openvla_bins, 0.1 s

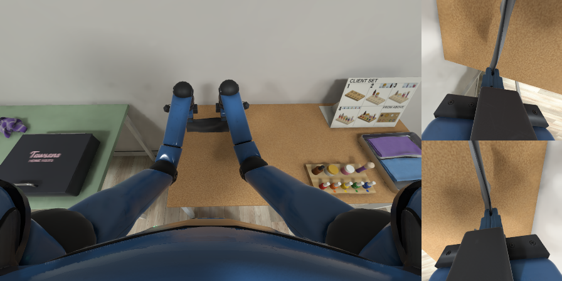R 68 -119 828, -1 36 93, -5 -93 36, 5. L -108 -111 824, -1 36 93, 5 93 -35, 5. Base. Head 0 58. Camera 827, 0 -53 -85

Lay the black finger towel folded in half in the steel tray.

133 135 124 134 128 128 8 133 135 124 135 128 128 0 128 128 128 128 128
